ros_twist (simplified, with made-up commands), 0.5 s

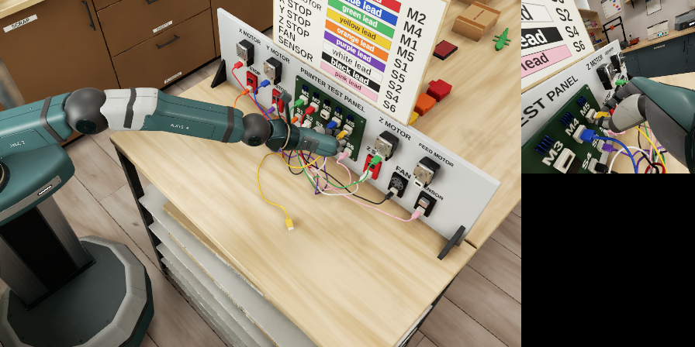R 595 711 151, -2 88 -47, 100 2 1, 4, tips 17 32 125, 19 57 126, 7 45 63. Base. Camera 1034 24 1009, -45 42 -78, 69 72 -1

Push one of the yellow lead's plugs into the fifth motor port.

twist: {linear: {x: -0.003, y: 0.005, z: 0.003}, angular: {x: 0.00, y: 0.04, z: -0.01}}
gripper: {position: 0.000}
thumb: {thumb_x: 0.004, thumb_y: 0.000, thumb_z: 0.001}
index: {index_x: 0.001, index_y: -0.002, index_z: -0.002}
middle: {middle_x: 0.000, middle_y: 0.000, middle_z: 0.000}
cmd_vel: {linear: {x: 0.000, y: 0.000}, angular: {z: 0.000}}
